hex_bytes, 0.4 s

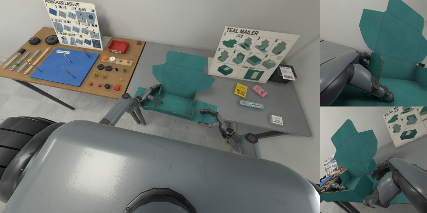R 241 589 200, -89 35 28, 28 -5 96, 56, tips 16 10 124, 27 83 125, 6 83 125, -16 83 121. L 3 638 374, 91 43 1, -14 33 -93, 95, tips 35 3 124, 30 -117 117, 6 -101 125, -18 -106 121. Base. Head 12 66. Camera 1455, 0 91 41, 100 0 0

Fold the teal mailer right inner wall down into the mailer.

6D97734AB91A6AD55B0008066E47CA8209157CA80091D7E37E29177E4800800800800800800017800800800800800800800800800800800800800800800800800
